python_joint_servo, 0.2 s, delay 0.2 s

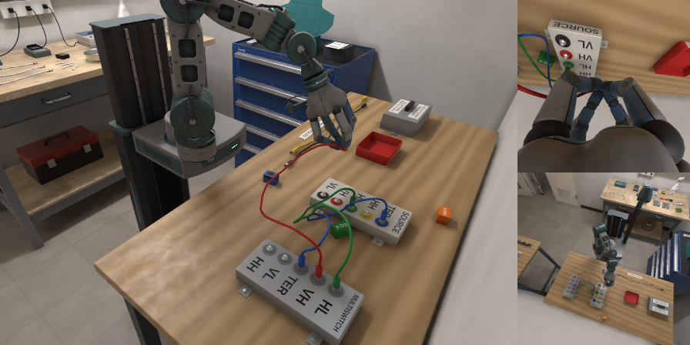R joints 32 -80 -7 126 20 32 -25, 535 124 152, 51 12 -85, 44 81 38, 6, tips 0 -16 154, 6 0 157, 0 9 157, -14 0 155. Torso joints 583. Base. Camera 817 -604 583, -49 64 -58, 78 62 2
arm.servo_j([0.565, -1.393, -0.116, 2.190, 0.354, 0.565, -0.430])
arm.gripper.move(0.006)
arm.move_thumb(0.000, -0.016, 0.154)
arm.move_index(0.006, 0.000, 0.157)
arm.move_middle(0.000, 0.009, 0.157)
arm.move_ring(-0.014, 0.000, 0.155)
torso.move(0.583)
base.move(0.000, 0.000, 0.000)

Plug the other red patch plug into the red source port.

arm.servo_j([0.197, -1.158, 0.251, 1.812, 1.030, 0.930, -1.063])
arm.gripper.move(0.000)
arm.move_thumb(0.000, 0.017, 0.130)
arm.move_index(-0.042, 0.000, 0.103)
arm.move_middle(0.000, -0.040, 0.103)
arm.move_ring(0.031, 0.000, 0.111)
